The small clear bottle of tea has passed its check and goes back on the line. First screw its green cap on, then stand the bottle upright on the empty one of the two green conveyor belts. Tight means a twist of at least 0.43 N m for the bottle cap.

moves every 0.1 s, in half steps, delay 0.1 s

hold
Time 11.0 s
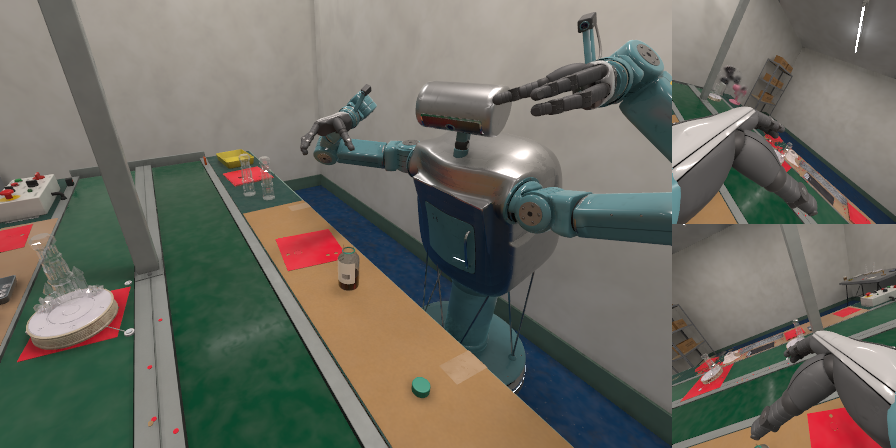C528 R492563466503545411400498496096t515488623i521606624m504606625e489590558 L557521366403524502505512599096t515512623i523395624m506394625e647565361

hold
Li501500500
Li502500500m501500500
Lm502500500
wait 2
Li501500500
hold
Li501502501
R496508490499498499500t500505501i500495501m500495500 L500500500t500495501i500509501m500506500
R487522473496496499500 Lt500489501i500514501m500512500
R477542452493494499500m500495500 Lt500489501i500512500m500512500
R472564432489490497500t500505501i500497501m500499500 Lt500487500i500510499m500512500
R473582425484488496500t500501500i500499500m500499500 Lt500488500i500504500m500512500
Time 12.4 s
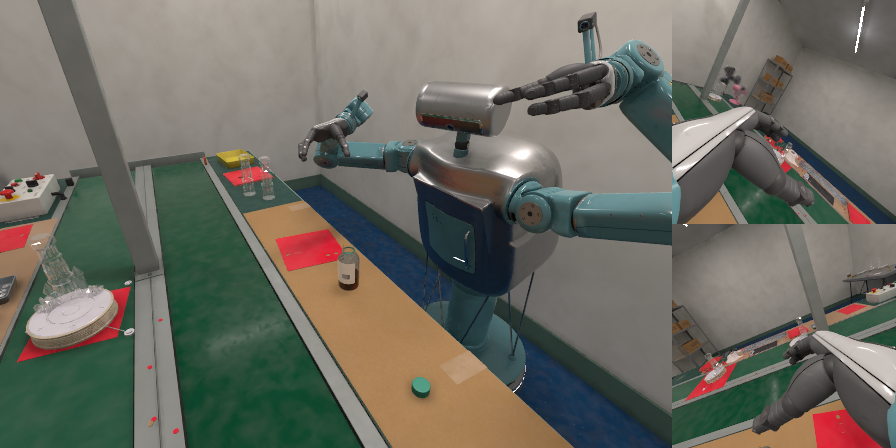C528 R489567460506542410400499494093t515493624i521601625m504602625e488594556 L557521366403524502505512599081t515503624i524408626m506404625e647565361

R480596426482486496500 Lt500494500i500505500m500505500
R491606438482486496500i500501500e525596500 Lt500495500i500504500m500505500
R504616451482484496500t500499500i500501500e537596511 Lt500496500i500503500m500501500
R518620465480484497500e550596521 Lt500487499i500506500m500506499
R530620479482486496500e559592528 Lt500499500i500501500m500501500
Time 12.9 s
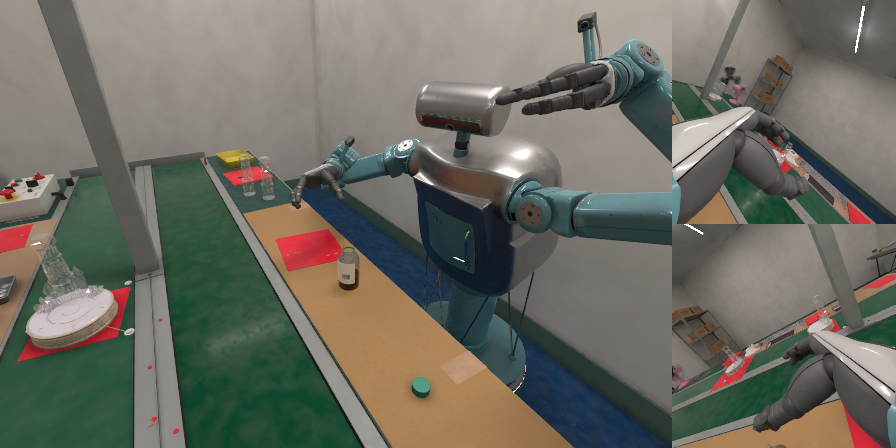C528 R486592443519528406402501480092t515494624i521600626m504601625e493618554 L557521366403524502505512599061t515491624i524415625m506415625e647565361

R540614494482486496500e568582534 Lt500492500i500505500m500506500
R545608503484486496500e571572537 Lt500505500i500498500m501499500
R540590508487490496500e564554532
R531564508492494497500
R520536506496496499500 Li500499500m500499500
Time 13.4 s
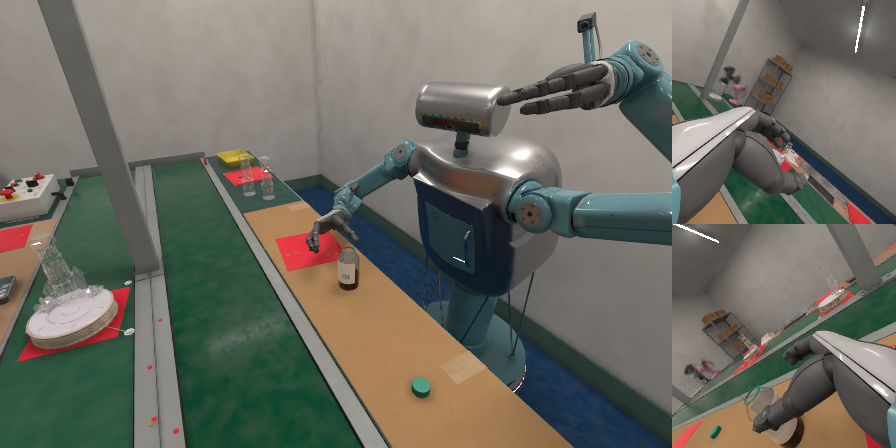C528 R496620441531513406405500468092t515493624i521600626m504601625e510639562 L557521365403524502505512599055t515487624i524418625m507417625e647565361

R508514503
hold
hold
hold
L500502497
L503508489500498497500
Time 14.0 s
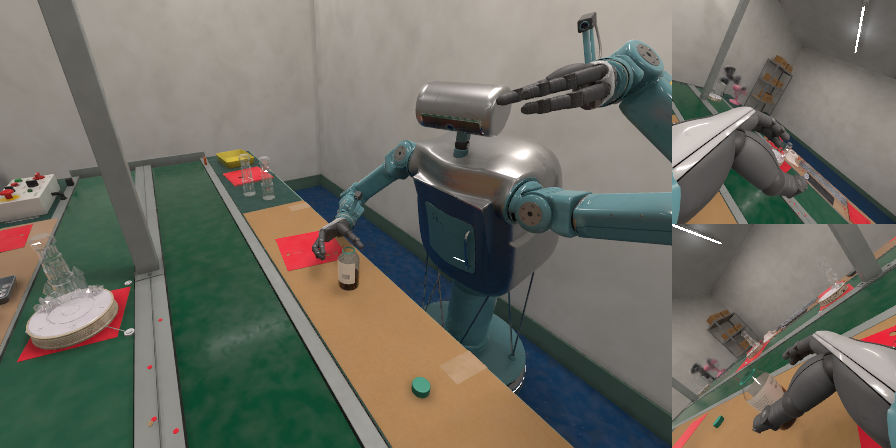C528 R499625442533511406406500467092t515493624i521600626m504601625e514641564 L557521366403524502505512599058t515490624i524417625m507416625e647565361

L504518473500494494500
L507530453500490492500
L508546438500488486500
L510562425501488482500e510540493
L511578418501488476500
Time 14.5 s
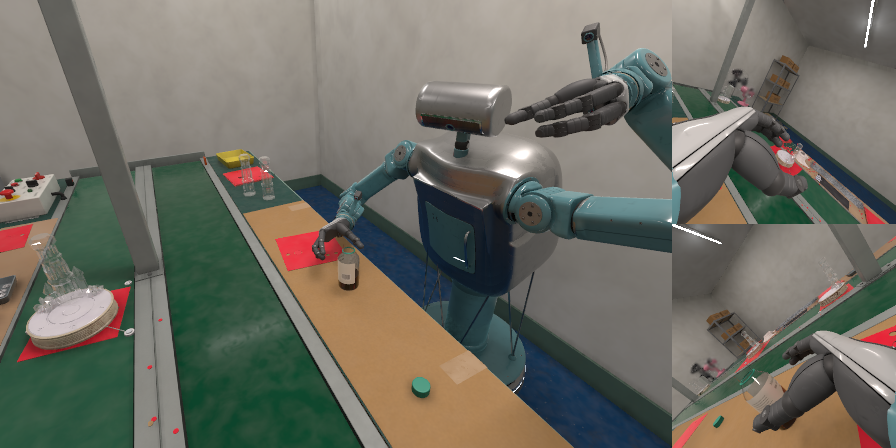C528 R499625442533511406406500467092t515493624i521600626m504601625e514641564 L558527356405531496500512599058t515490624i524417625m507416625e648570360

R500500500 L508594415503488472500
L503614418504490465500
L497630426504494462500
Re500500500 L489640438503500458500e479572487
L479646453504506453500e466572486
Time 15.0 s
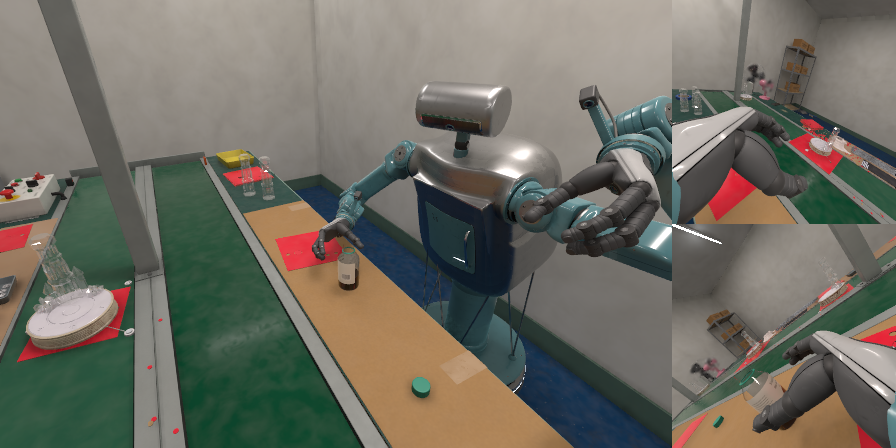C528 R499625442533511406406500467092t515493624i521600626m504601625e514641564 L560555335418556490495510599058t515490624i524417625m507416625e647586356

L466648475503514452500e456570487
L458650494503520452500e452570492
L452642511500526452500e446564494
L446628528497530452500e439556496
L445616541496534453500e434550499
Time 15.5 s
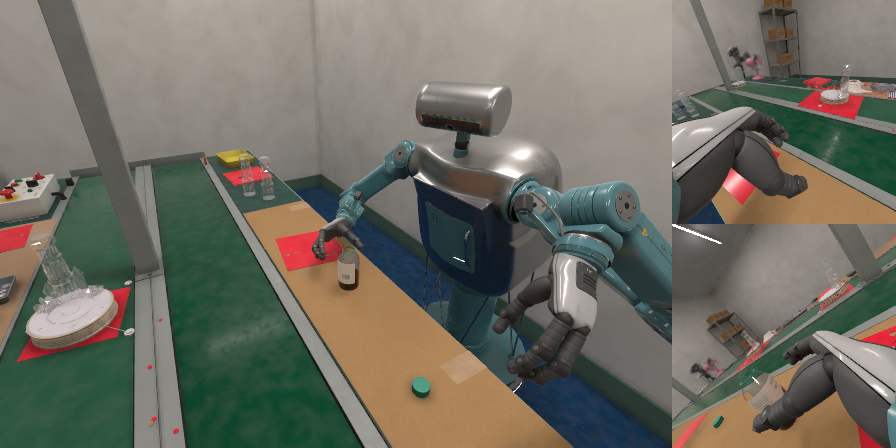C528 R499625442533511406406500467092t515493624i521600626m504601625e514641564 L552595330448585501513507599058t515490624i524417625m507416625e636605354

L445600550494536458500e434544501
L449584554491536463500e434538504
L452568554490534467500e439530504
L458554551492532472500e446522506
L467540544492528477500
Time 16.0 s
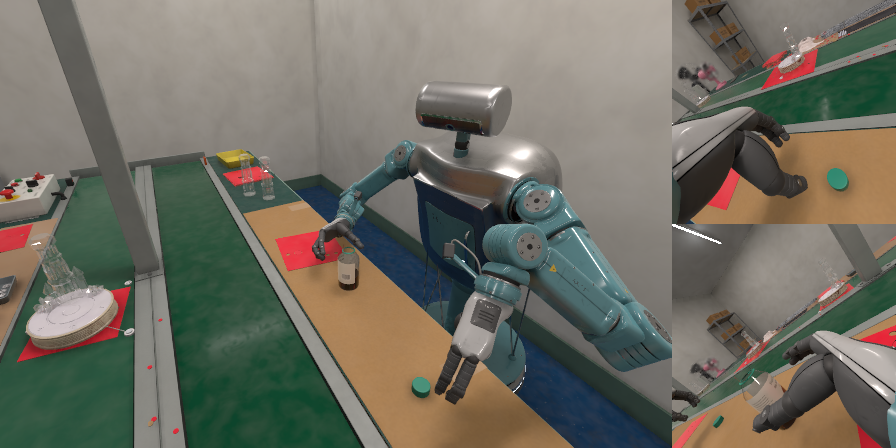C528 R499625442533511406406500467092t515493624i521600626m504601625e514641564 L540621342484599505545503589058t515490624i524417625m507416625e618616354

L475530537492522483500
L482520527493516487500
L490512516496510493500
L497504506
hold
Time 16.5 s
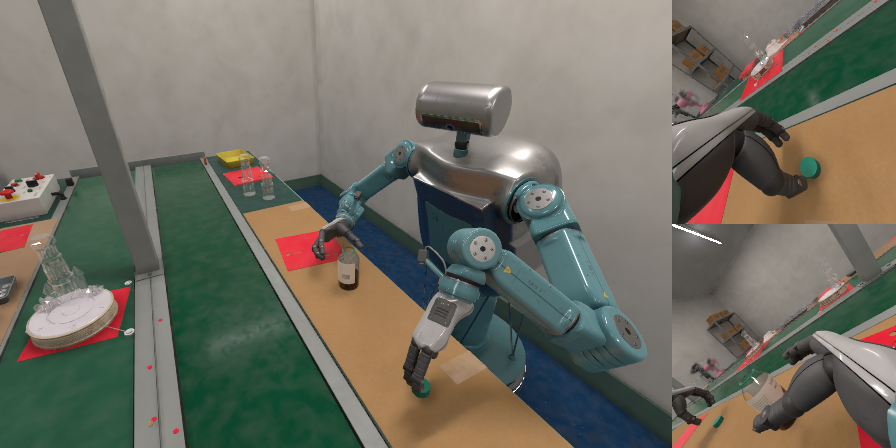C528 R499625442533511406406500467092t515493624i521600626m504601625e514641564 L534628351500600500561500579058t515490624i524417625m507416625e610618355

hold
R504506487t500503500i500498500m500498500 L500508500t500497500i500502500m500502500
R510510473t500505500i500496500m500495500 L501520501t500494500i500505500m500505500e513498499
R516512453t500505500i500496500m500495500 L500534503i500505500e521494496
R521512439t500505500i500496500m500495500 L500542503t500495500i500505500m500505500e524500499
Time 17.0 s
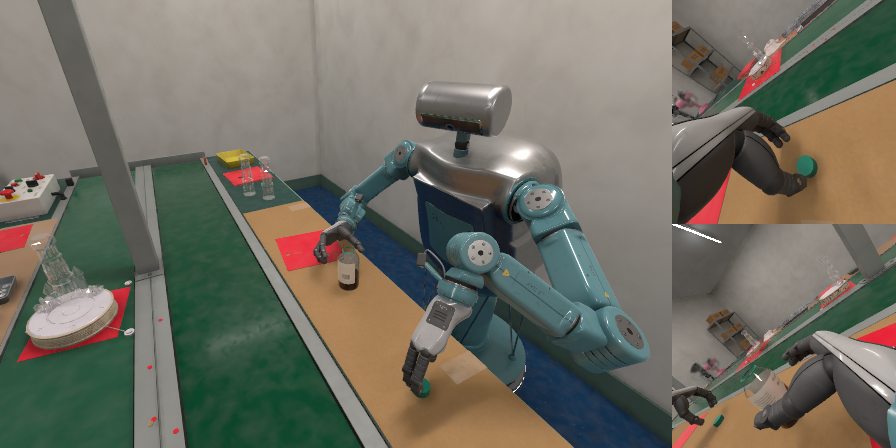C528 R500627438533511406406500467085t515497624i521597626m504598625e514643561 L534631351500600500561500579052t515486624i524420625m507419625e611618355

R524510434t500505500i500496500m500495500 L501542501t500496500i500505500m500505500
R523504438t500505500m500495500 L501536501t500496500i500505500m500505500
R517500452t500505500i500497500m500495500 L501526501i500505500m500504500
R513500467t500505500i500496500m500495500 L500518500t500497500i500505500m500504500
R508500480t500504500m500495500 L500512500t500497500i500505500m500504500
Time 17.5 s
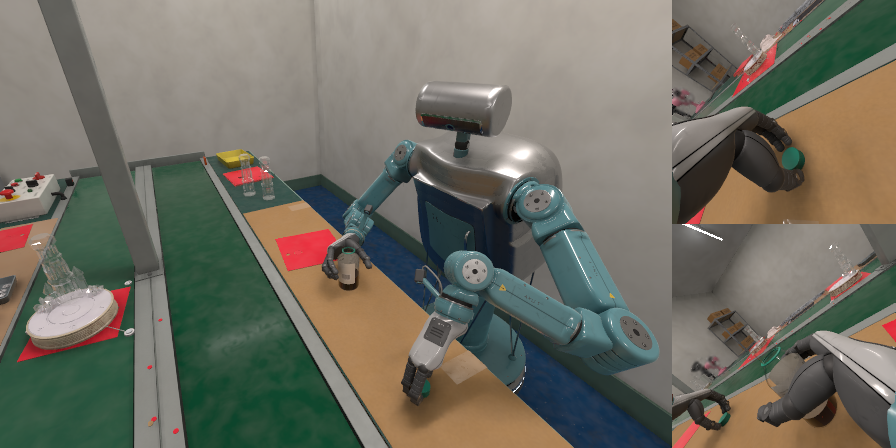C528 R506628423533511406406500467072t515504624i521592626m504590625e516651544 L534640352500600500561501579039t515481624i524427625m507426625e615620356

R506500483t500504500i500497500m500495500 L500510500t500496500i500505500m500504500
R503500486t500504500i500496500m500495500 Lt500496500i500505500m500504500
R504500487t500504500m500495500 Lt500496500i500505500m500504500
Rt500504500i500496500m500495500 Lt500496500i500505500m500504500
Rt500504500i500496500m500495500 Lt500496500i500505500m500504500
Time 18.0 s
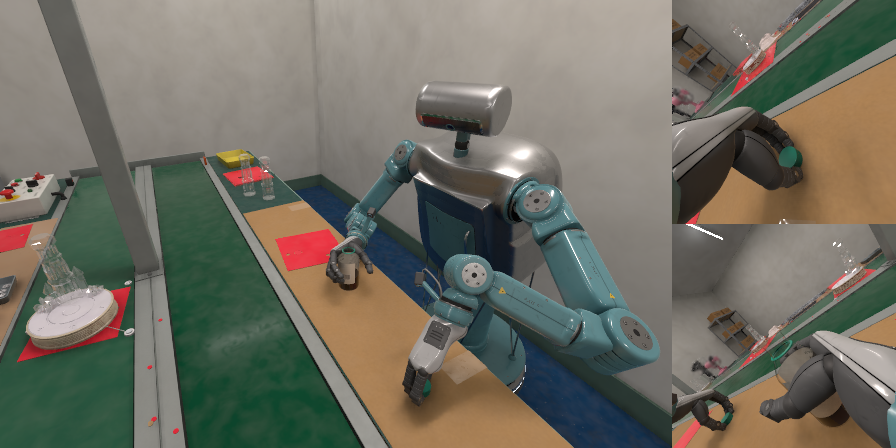C528 R507628419533511406406500467059t515510624i521586626m504583625e518653539 L534642352500600500561500579029t515477624i524434626m506433625e616620356

Rt500504500i500496500m500495500 Lt500501500i500500499m500504500
Rt500504500i500496500m500495500 Lt500499500i500502500m500499500
Rt500504500i500496500m500495500 Lt500494499i499504499m500501499
Rt500504500i500495500m500495500 L500494500t500489498i499506499m500503499
Rt500504500i500495500m500495500 L499474504t501486497i499507498m500505498
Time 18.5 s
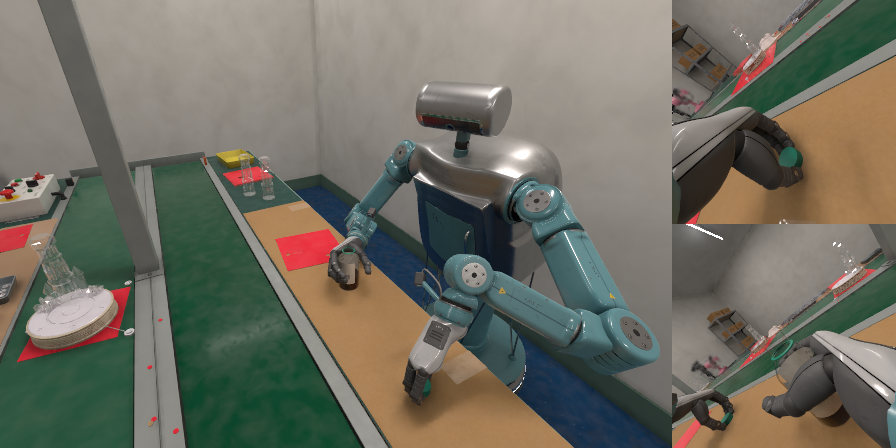C528 R507628419533511406406500467047t515516624i521580626m504575625e518653538 L534642352500600500561500579027t515477625i524436626m507434625e616620356

Rt500504500i500495500m500495500 L494456511500496500500
Rt500504500i500494500m500495500 L490452524501484499500i499508498m499506498e448490499
Rt500504500i500494500m500495500 L484454535501474499500e434482499
Rt500504500i500494500m500495500 L482454541500472500500e439448490
Rt500504500i500494500m500495500 L482456544500472500500e455404480
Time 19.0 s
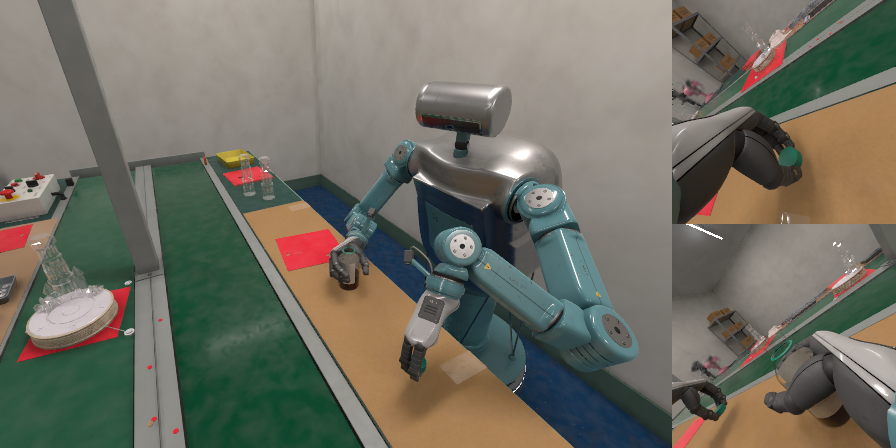C528 R507628419533511406406500467033t516521624i521571626m504567625e518653538 L532631358500600500551500586025t515476624i524436626m506435625e606618355

Rt499500500i500500499m500495500 L484462544500470500500e463378480
Rt500499500i500501500m500495500 L486466542500470500500e460376492
Rm500495500 L484466541500470500500e456386504
Rm500495500 L480462551501466501500e445384521
Rm500495500 L472452571501456501500e425366547
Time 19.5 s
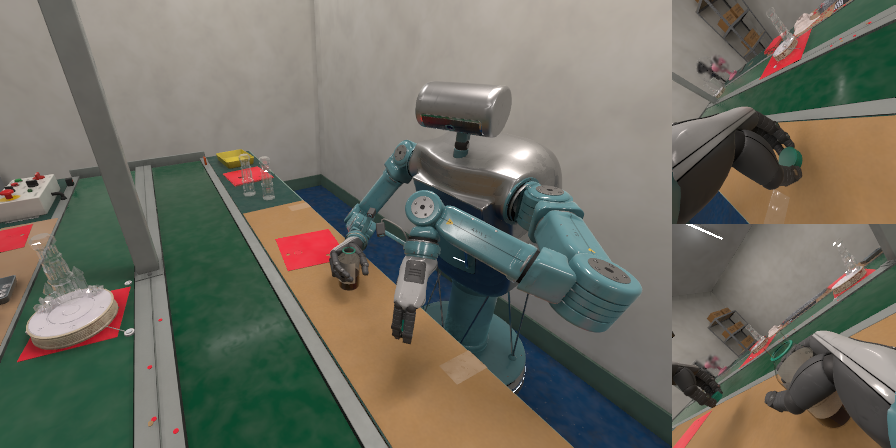C528 R507628419533511406406500467028t515522625i521570626m504560625e518653538 L527621369500600500525500597025t515476624i524436626m506435625e594590353

Rm500495500 L465444586500446500500e410362574
Rm500495500e500500500 L460448599500442500500e404380596
Rm500495500 L460458605500442500500e407404613
Rt500505499i500496499m500500499 L462470603500440500500e418426619
Rt500510498i500493498m500500498 L462480600500436500500e425452620
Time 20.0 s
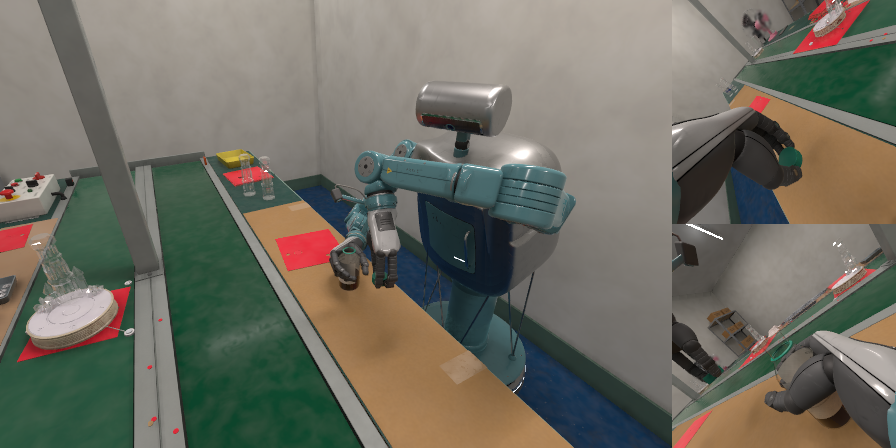C528 R507628419533511406406500467025t515522625i521570626m504552626e518653538 L518609393500600499476501597025t515476624i524436626m506435625e572558373

Rt501513497i500491498m500499498 L460490599503434500500e432472622
L462492600501436501500e441482627
Rm500498500 L463498599500438500500e451490637
Ri500496499 L463502593501444499500e460502639
Rt500505500m500499500 L470502575501456501500e475508619
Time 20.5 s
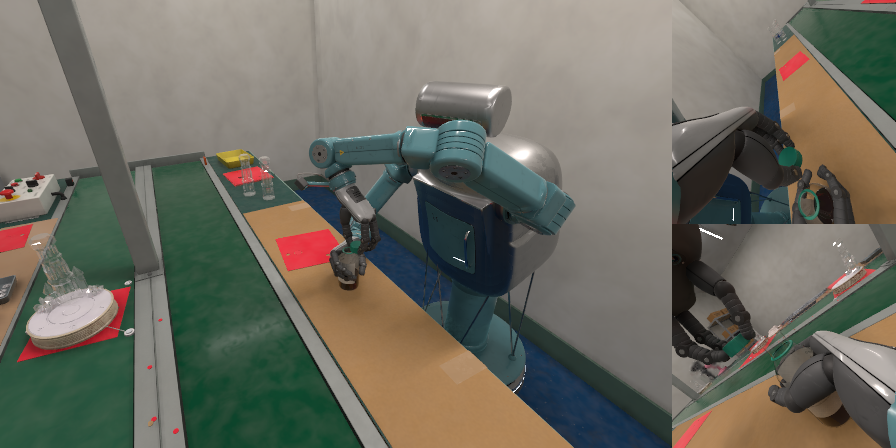C528 R507628419533511406406500467012t516531622i521563624m504551624e518653538 L508607419501600499426501567025t515476624i524436626m506435625e554550407

L482502552501472501500e486510591
L490502527501486501500e496506549
hold
hold
Ri500498500m500499499
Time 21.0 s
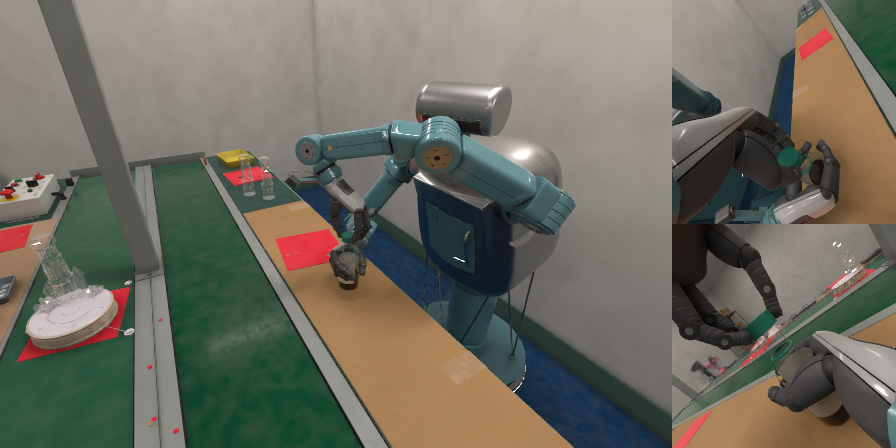C528 R507628419533511406406500467012t515530623i521562624m504551624e518653538 L504607429500600500415500553025t515476624i524436626m506435625e551552427

hold
L500504497
L501510496
L501516496e496506484
L501518499e496508484
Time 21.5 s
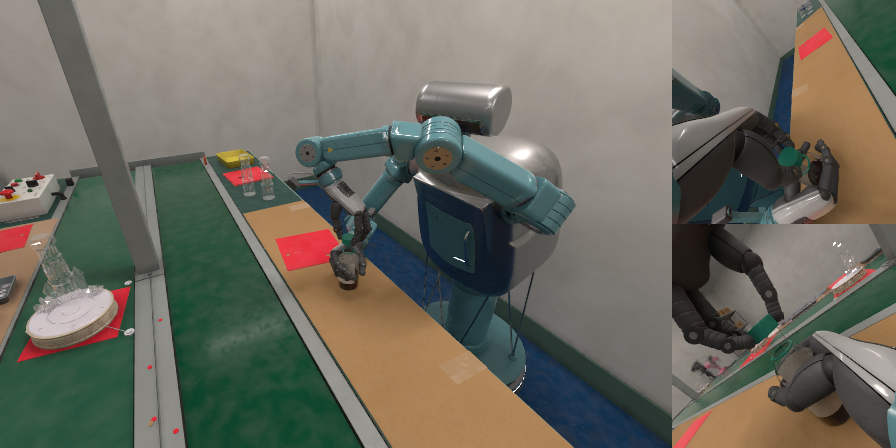C528 R507628419533511406406500467012t515530623i521563624m504550623e518653538 L504608428500600500415500553025t515476624i524436626m506435625e551552426

L500518500e493512484
L500516500
L500514500
L500510500500504500500e499504493
L500506500500524500500e500500483
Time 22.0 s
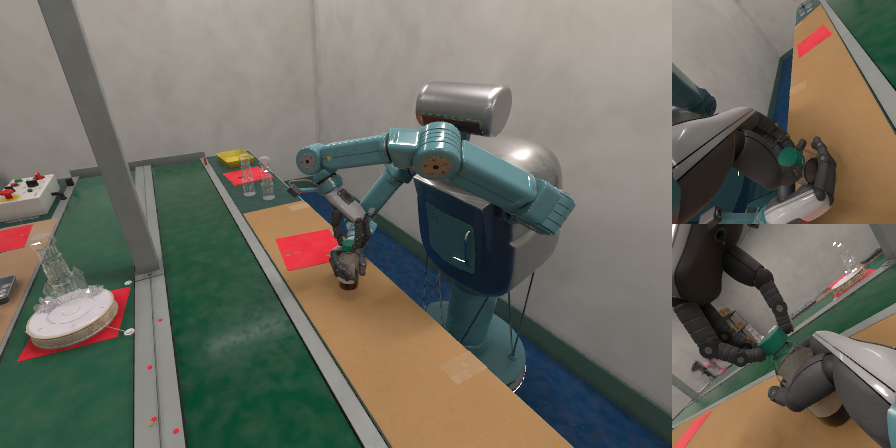C528 R507628419533511406406500467012t515530623i521563624m504550623e518653538 L504613428500600500415500553025t515476624i524436626m506435625e549554423

L499504499500546500500e503496475
Re494496503 L497504500500568500500t502487497i498508498m501504499e507496459
L499506501500584500500e508498443
L499506501500590500500e506512432
L497504500500590500500e503526426
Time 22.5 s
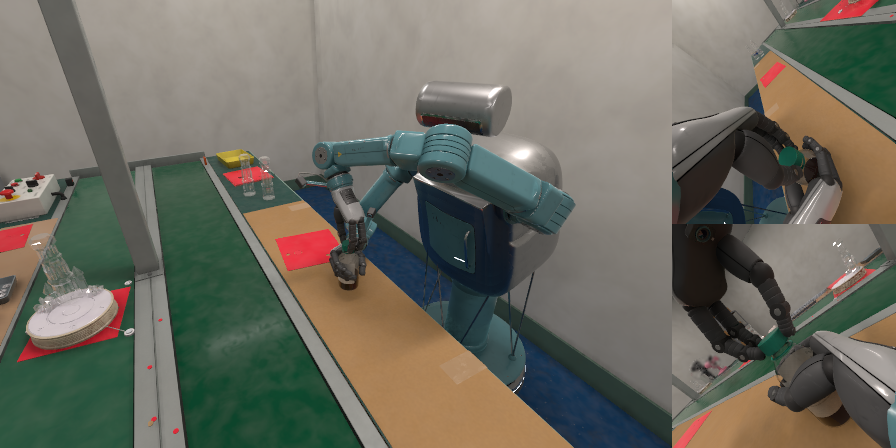C528 R507628419533511406406500467012t515530623i521563624m504551623e517652539 L504613428500600500454500589025t516476624i524436626m507435625e551553414

L496504501500590500500
L497504503500590500500e534472452
L497504503501592499500e540464455
Ri500498500m500498500 L499504501501592499500
L500504503501590499500
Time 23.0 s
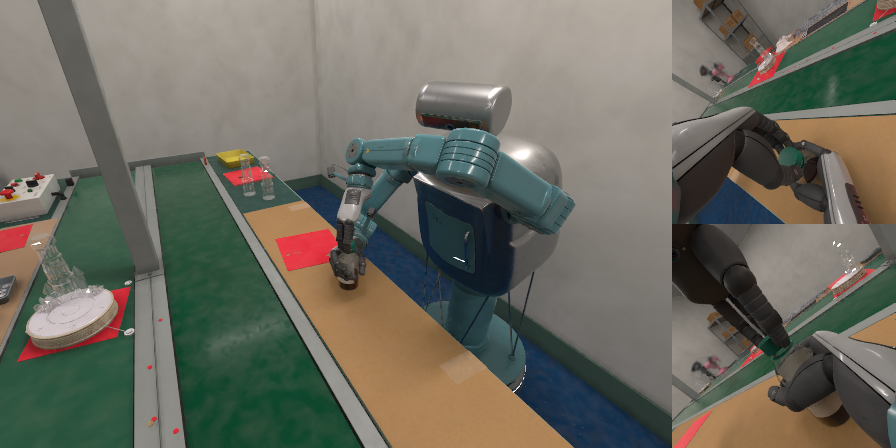C528 R507628419533510406406501467012t516530623i521563624m504550623e517652539 L503613429500600500534500594025t516476624i524436626m507435625e556551399

L500504503500590500500
L500504503500592500500
L501504501500592500500t500487497
L501504504501590499500
L501504504501590499500e540536438
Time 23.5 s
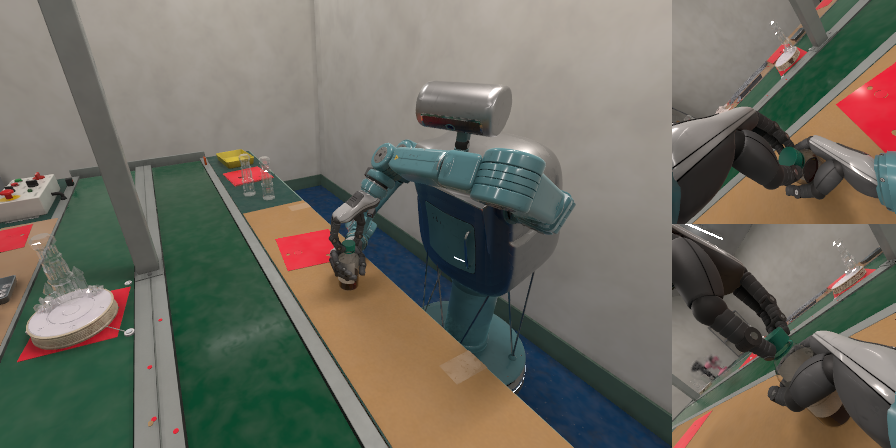C528 R507628419533510406406500467012t516530623i521564624m504550623e517652539 L503613429500600500592500540025t516476624i524436626m507435625e566555380

L503506503500592500500
L504504501500592500500
L503504500501590499500
L501506501501586499500e508546475
L501504501500572500500
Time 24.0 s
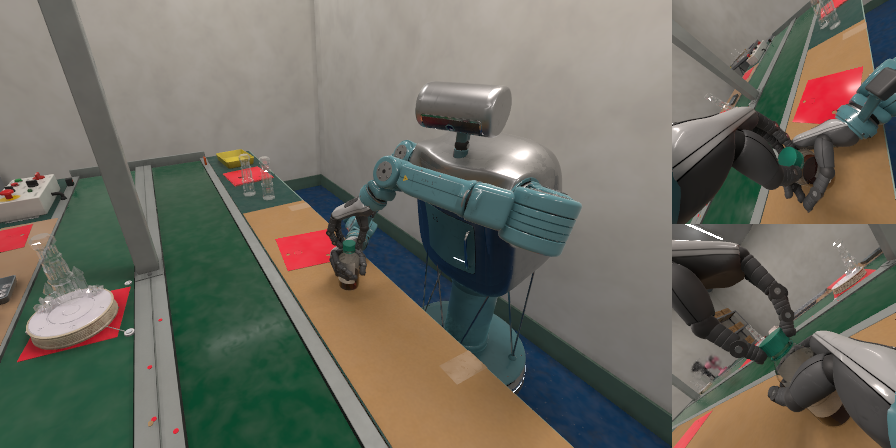C528 R507628419533510406406500467012t515530623i521563624m504550623e517653539 L504613429500600500592500461025t515476624i524436626m507435625e575566367

L501504501500554500500
L501504501501532499500
hold
Rm500498498 L501504501500502500500
hold
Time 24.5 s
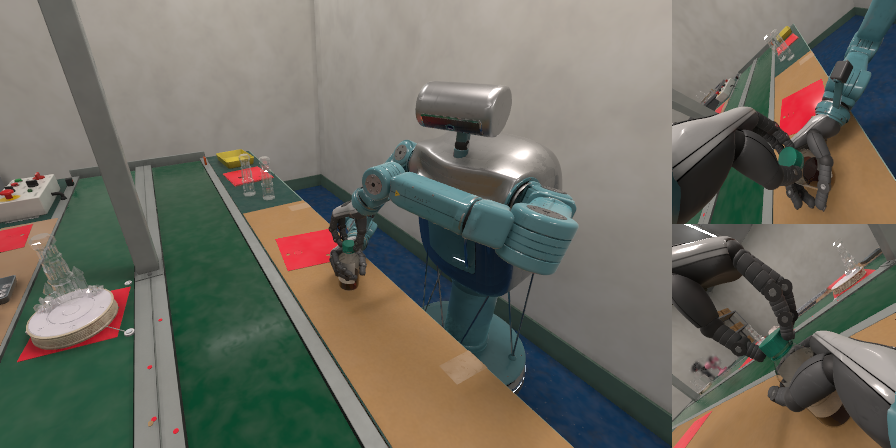C528 R507628419533510406406500467012t515530623i521563624m504550623e517652539 L504613430500600500575500433025t515476624i524436626m507435625e574572365

hold
Rt501510497i499495498 L501504501499522499500t502484496i499509497m500506498
Rt502521493i499488496m500496498 L501504501499546499500t503473492i498515495m499511496
Rt503528489i499484494m501493496 L501506501501566499500t504466487i497519493m499515493
L503504500501580499500t504465487e459534524
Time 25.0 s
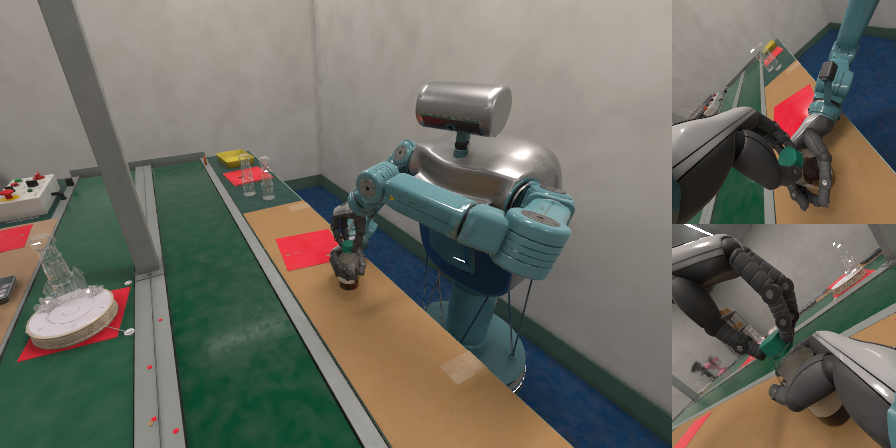C528 R507628419533510406406500467005t516533622i520559623m504547621e517652539 L504613430500600500559500419024t515475624i524437626m506436625e573575365

Rt502523491i500490497m500494497 L503504500500588500500m499516493
Rt502521492i500493498 L501504501500588500500i497520493
L503504500499588499500e445512555
L503504500499586499500
L503504500500570500500
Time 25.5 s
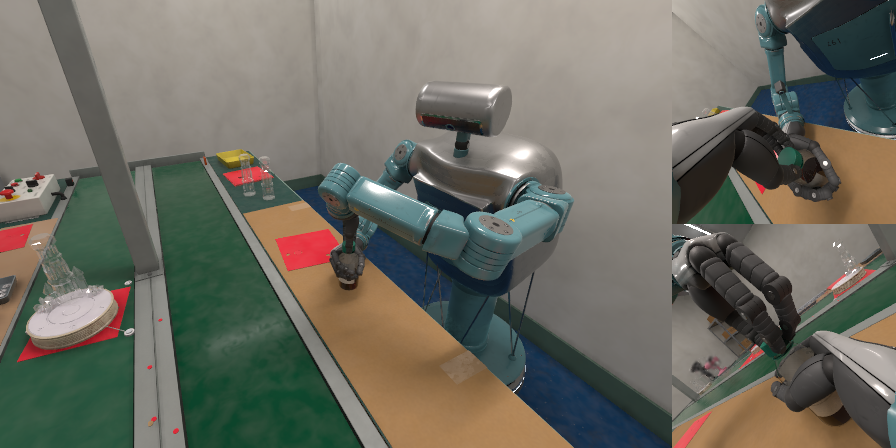C528 R507628419533510406406500467000t516536621i521557621m503545620e517652538 L504613429500600500486500401023t515475624i523437626m505436625e560582375

L501504499500552500500
L501504499499536499500t500464486m501513494
L501504499499528499500
L501504499499522499500t496465486i498520492m501512495
L501504499497520500500
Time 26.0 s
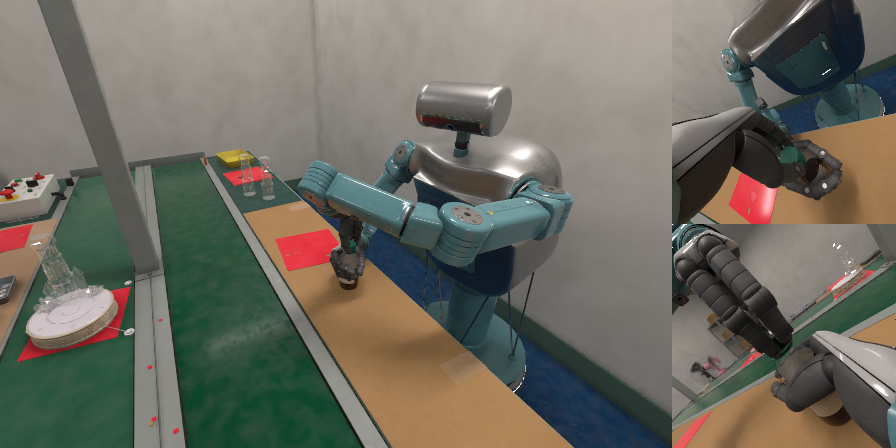C528 R507628419532511406405500468000t516536621i521556621m503545620e518653538 L504613429500600501450501413023t521475624i523437626m506438624e552582385

L503504500499518501500t494465486
L503504497500518500500
L503504497499518499500e492494514
L500504500499518499500t492465486
L500504500500518500500
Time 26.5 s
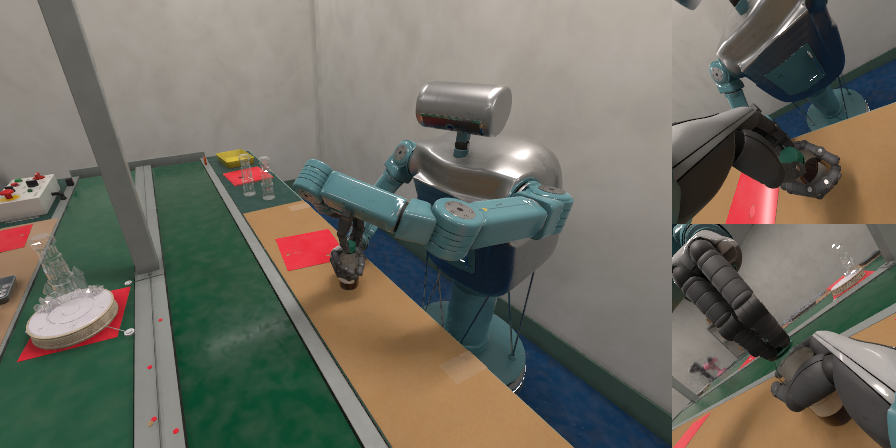C528 R507628419532511406405500468000t516536621i521557621m503545620e518653538 L504613429500600500438500421022t522475624i523437626m506438624e550581389

L501504499500518500500e494490514
L501504499499518499500
L501504499497518500500t490465486i498518493
L501504499499520501500e494492514
Rt501521492 L501504499500518500500
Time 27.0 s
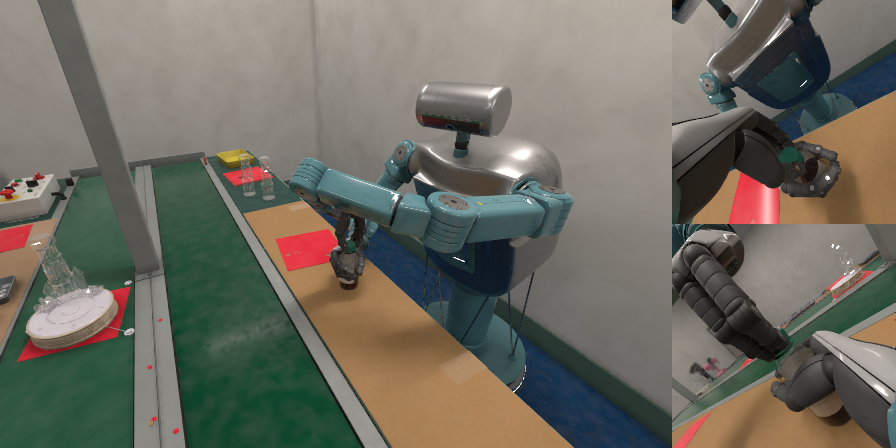C528 R507628419532510406405500468000t516536621i521557621m503545620e518653538 L504613429500600500429500430022t522475624i524438625m506438625e549579392

L501504499499512499500t488465486
hold
hold
L501504499500498500500t495474491i497513496m500510496
L500504500500488500500t496491498i499504499m500504499
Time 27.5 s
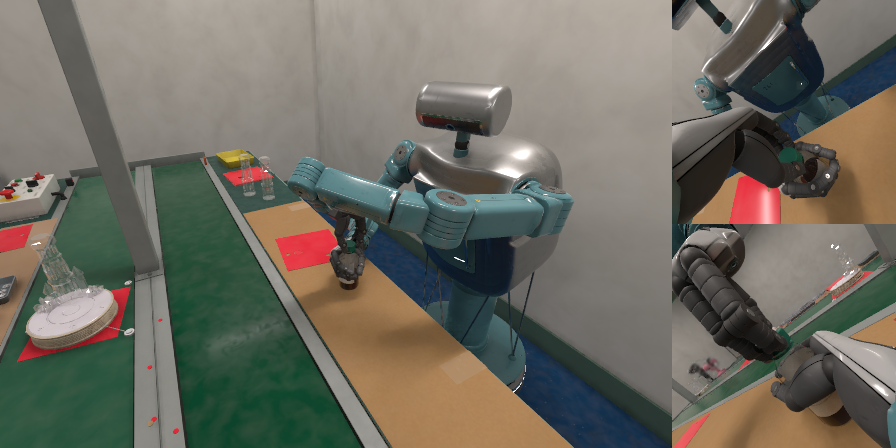C528 R507628419531510406405500468000t516536621i521557621m503545620e518653538 L504613429500600500425500434022t521474624i525438625m505437625e548578394

Rt501521492m502495497 L500504500499456499500t500501500i500499500m500499500
L500504500499422499500t500502500e541502428
L500504500500406500500t500502500i500498500m500498500
Rm499497498 L500502500500402500500t501502500i500498500m500499500
L499500501500400500500t499504500i500493500m500495500e566488425
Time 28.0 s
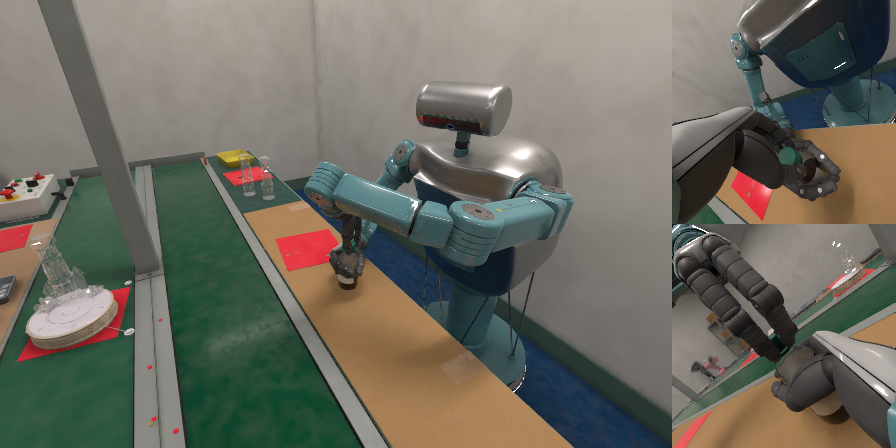C528 R507628419533510406406500467000t515537621i521556621m506545619e517652539 L504614429500600499473499404027t521477624i525436626m505434625e555579381

L499500501501398501500t497506500i500489500m501490500
L499498501501400501500t495504500i499491500m501490500e568462449
L499498501501400501500m501495500
L499498501501402501500t497500500
L499500501503406500500t498500500
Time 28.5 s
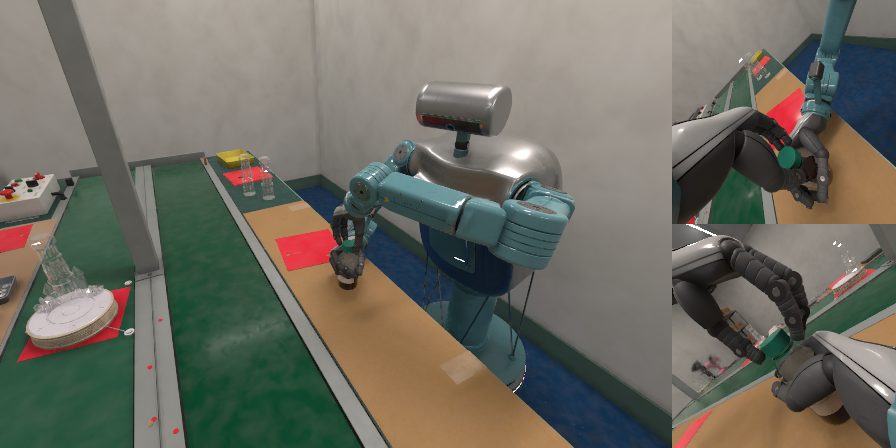C528 R507628419533511406406500467000t515537620i521557622m506545619e517652539 L504614430500600499560499420043t517482624i524425626m506424625e572571367

L499500501503408500500e521428518
L499500501501408501500
L499498501501406501500
L499498499501404501500e480440559
L497500497501414501500
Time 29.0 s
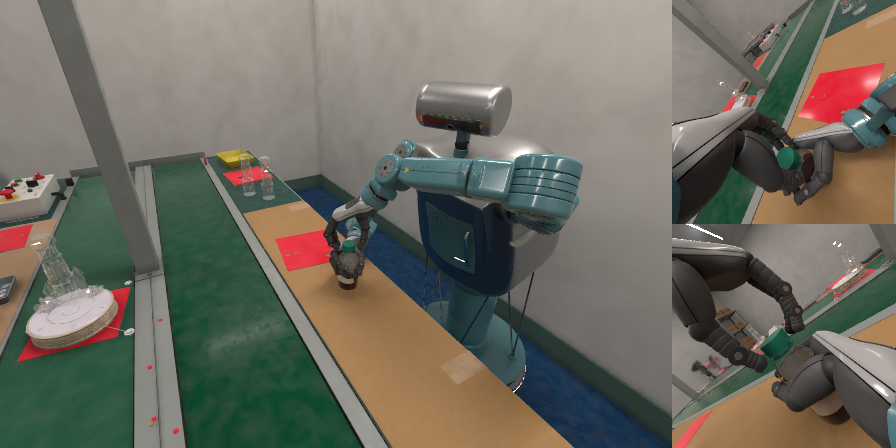C528 R507628419533511406406500467000t515537620i521557622m506545619e517652539 L504614430500600500600500492042t516482624i524425626m506424625e576554372

L497500497500430500500
L499500499500456500500
hold
hold
R501500499500496500500t502518494i499493498m499496498 L501500501t500499500i500502500m500501500
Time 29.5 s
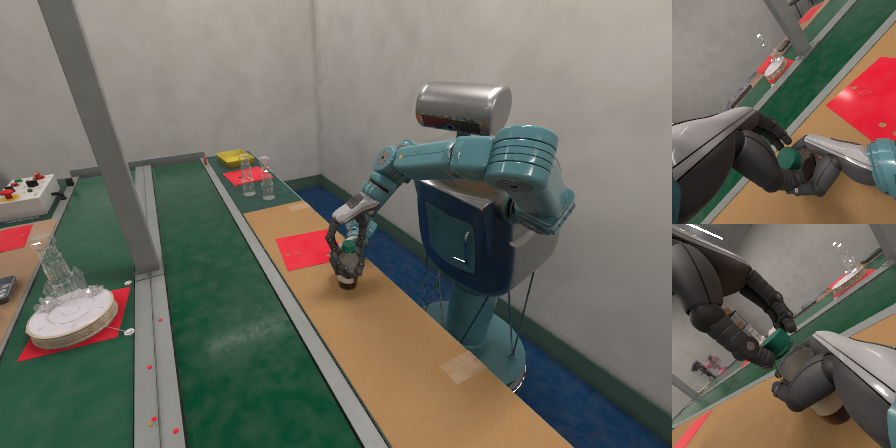C528 R507628419533511406406500467000t515537620i521557622m506545619e517652539 L503614429500600500594500535042t516482624i524425626m506424625e571547382

R503500500500492500500t501508497i500497499m500498499 L503500503t500495500i500506500m500505500
Rt500499500i501500500m501500500 Lm500505500
Ri500501500m501501500 L501500499t499495500i500506500m500505500
R499500501t500501500i500502500m500502500 Lt499496500i500506500m500505500
Rt500501499i499502500m500503500 Lt500496500i500506500m500505500
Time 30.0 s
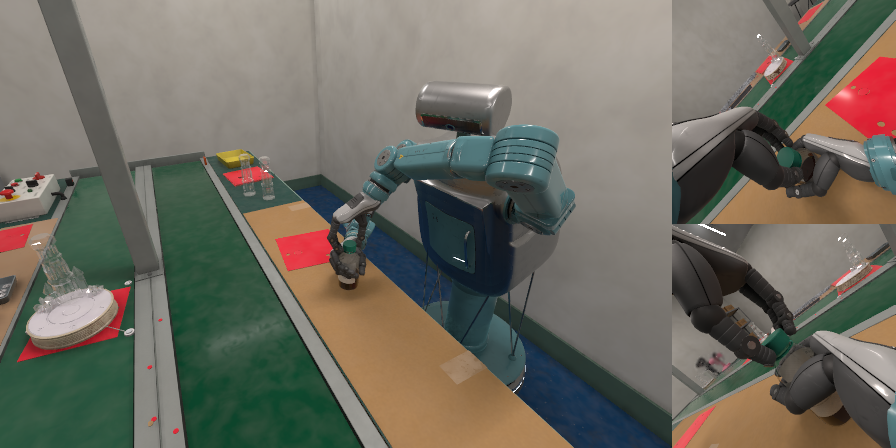C528 R508628419536511407407500463006t515532621i521559622m506547620e515651539 L504614430500600500594500534031t515477624i524432626m506430625e571547382

Rt500500499i500503500m500504500 Lt500496500i500506500m500505500
R499500501t500490502i500514503m501519504 Lt500497499i500503499m500502499
R499500504t500480503i500524503m501523505 Lt501489497i499505498m500504498
R496500507t501474502i500529502m500528505 Lt501481495i498508497m500507497
R496500510t501475501i500522501m499522503 Lt502480494i498509497m500508497
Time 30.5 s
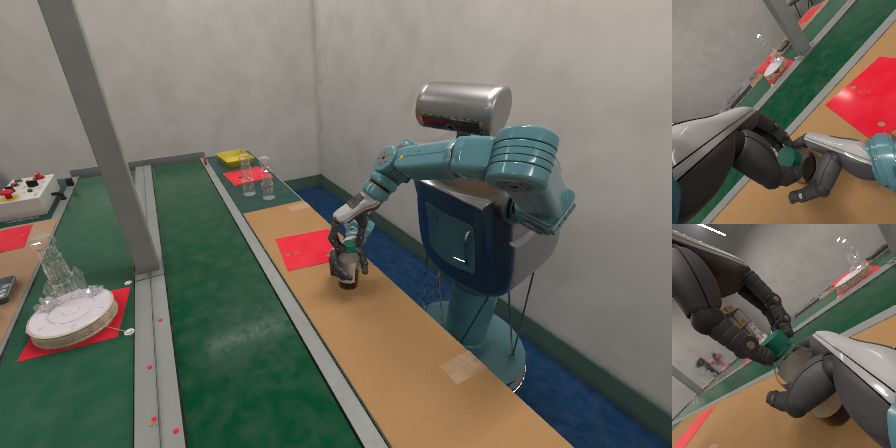C528 R507628420536511407407500464039t515519624i521579625m507567624e515651540 L504614430500600500594500534026t515475624i524435625m506433625e572547382

R494500514t500481500i500516500m498521501 Lt502480495i499510497m499510497
R493498524m498520500 Lt502481495
R486496537
R479488555i499500500
R472480571501500501500i500499500 L500496500
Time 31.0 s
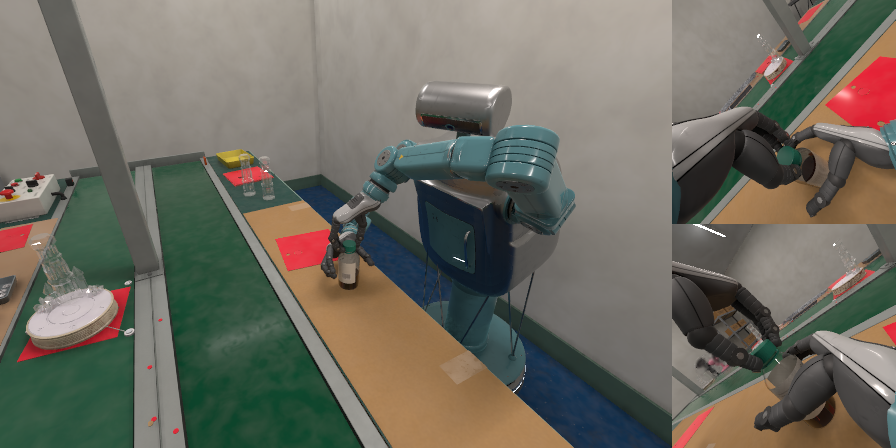C528 R505627426536511407407500464088t515495624i521600625m505597625e514649546 L504614430500600500594500534024t515474624i525436625m506433625e572547382

R472464576516500507500e453420581 L496482499
R472448574531500511500 L489468492
R473438564540500514500 L469468472e507496496
R477438554538498516500 L446476452e499508493
R484450541531498511500 L429488438e487524490
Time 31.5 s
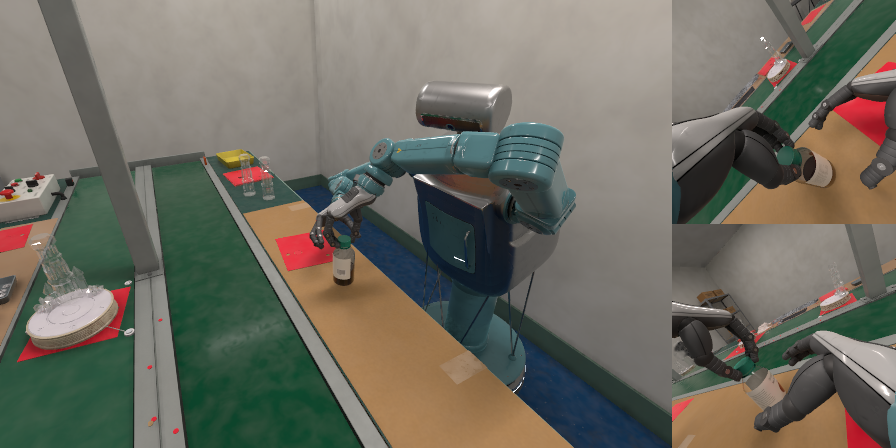C528 R497616445534534412407500464088t515495624i521598625m505598625e502626564 L499608426500600500594500534024t515474624i525436625m506433625e573546382

R490466527521500507500 L422496434e482528493
R496482513511500506500 L422500431e475532497
L424498432e470530504
L421500432
L421500432
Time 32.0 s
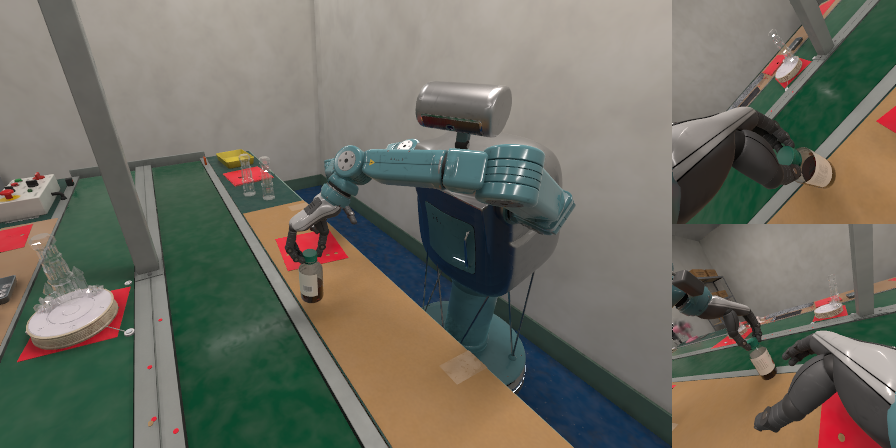C528 R495610450532547418407500464088t515495624i521598625m505598625e497613568 L479607408501600500594499534024t515474624i525436625m506433625e567553381

L421500432
L422500434
L426508438
L436518448
L460530469
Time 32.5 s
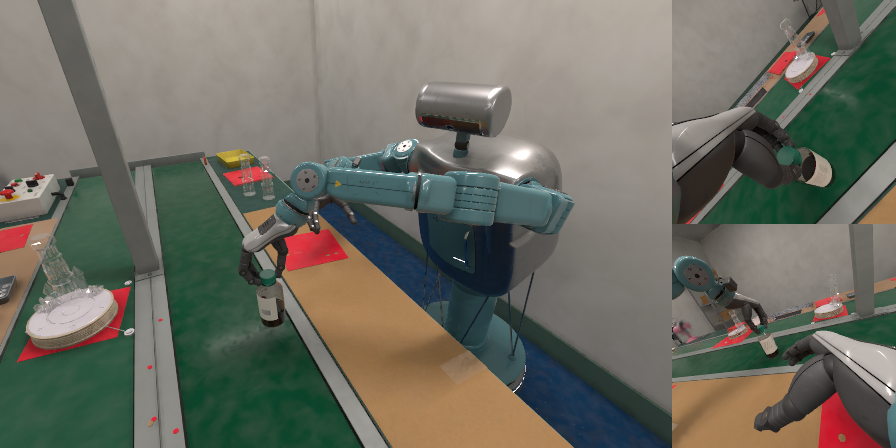C528 R495610450532547418407500464088t515495624i521598625m505598625e497613568 L459609390501600500594499534024t515474624i525436625m506433625e555565388

L483536489
L496528499
L499518501e500502497
L500508500e500496500
L500502500
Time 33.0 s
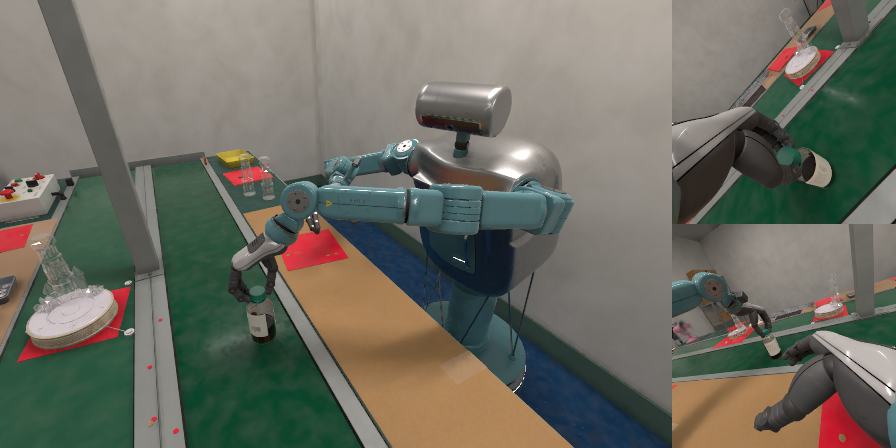C528 R495610450532547418407500464088t515495624i521598625m505598625e497613568 L455615387500600500594500534024t515474624i525436625m506433625e551572391

hold
hold
Lt501490498i499505499m500505498
L500500500t500501500i500501500m500501500
Li500499500m500499500
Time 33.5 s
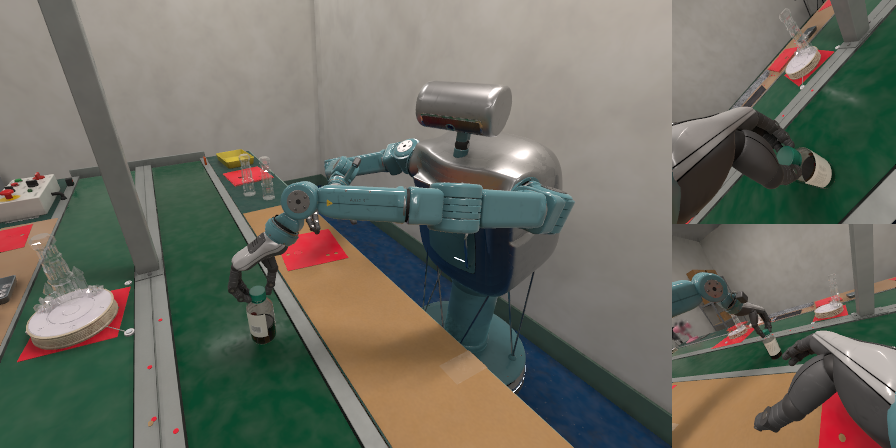C528 R495610450532547418407500464088t515495624i521598625m505598625e497613568 L455615387500600500594500534025t515474624i525435625m506433625e551571391

Lt500501500i500498500m500498500
L500498500t500501500i500497500m500497500
L500492500t500502500i500497500m500497500
L500476500t500508500i500490500m500492500
L503460500500502503500t500513500i499486500m500488500
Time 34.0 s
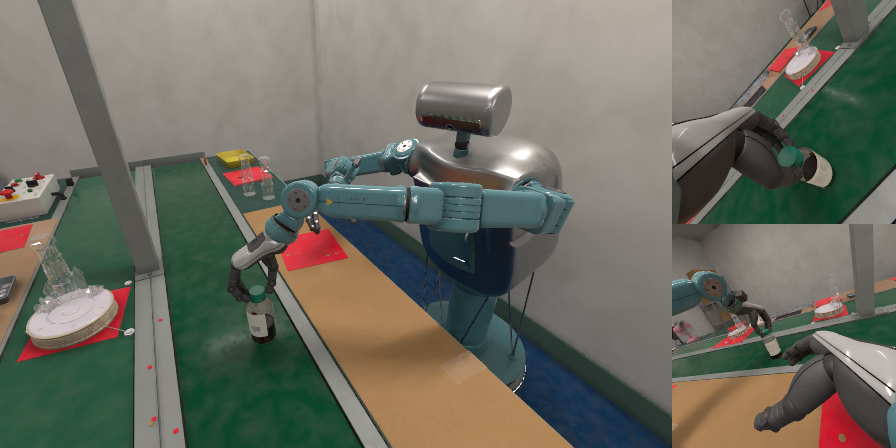C528 R495610450532547418407500464088t515495624i521598625m505598625e497613568 L455614387500600500594500534032t515477624i525432626m506429626e551571392

L517456497497504511500t500514500i499485500m501486500
L533462496494506520500t500509500
L541468496493506524500
L542468497493506524500e569460439
L554466494490506533500e588458438
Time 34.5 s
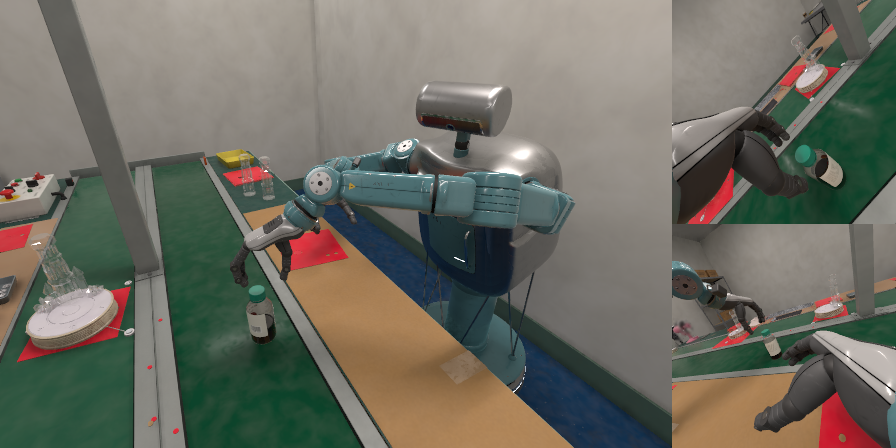C528 R495610450532547418407500464088t515495624i521598625m505598625e497613568 L461604386485599495594516530061t515491624i524415626m507415626e561563381

L571462491489508542500
L572466496490510541500
L558474501492510534500
L535486501493506521500
L514494500497502508500
